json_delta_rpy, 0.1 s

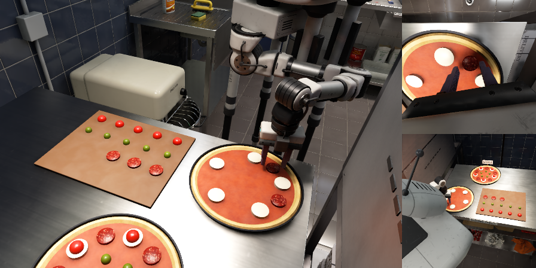R 462 338 45, 0 0 -100, -66 75 0, 47. Base. Camera 1020 640 614, -52 -58 -63, -76 64 4

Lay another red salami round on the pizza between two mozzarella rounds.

{"arm": {"position": {"x": 13.6, "y": -13.3, "z": 4.6}, "grip": 0.48}}
